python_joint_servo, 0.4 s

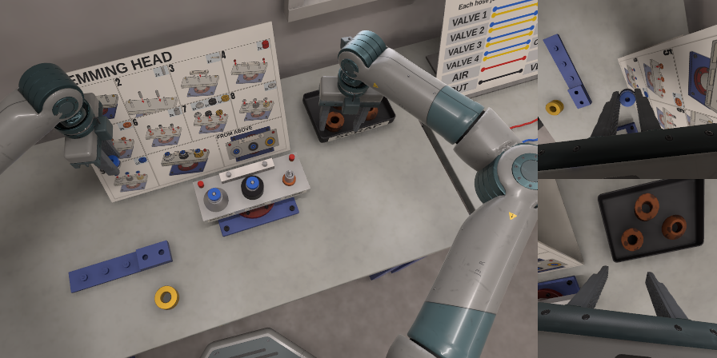R joints 103 50 -101 85 -82 89 -130, 671 -386 108, 1 -1 -100, -27 -96 0, 72. L joints 100 28 -85 87 98 -100 143, 657 143 185, 0 0 -100, 99 -12 0, 28. Torso joints 641. Base. Camera 233 -95 959, 37 -9 -93, -24 -97 0
right.servo_j([1.798, 0.866, -1.768, 1.477, -1.438, 1.554, -2.270])
right.gripper.move(0.072)
left.servo_j([1.751, 0.489, -1.478, 1.511, 1.714, -1.752, 2.496])
left.gripper.move(0.028)
torso.move(0.641)
base.move(0.000, 0.000, 0.000)

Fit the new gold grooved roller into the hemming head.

right.servo_j([1.859, 0.975, -1.735, 1.871, -1.401, 1.596, -1.982])
left.servo_j([1.751, 0.489, -1.479, 1.510, 1.713, -1.752, 2.495])
left.gripper.move(0.022)
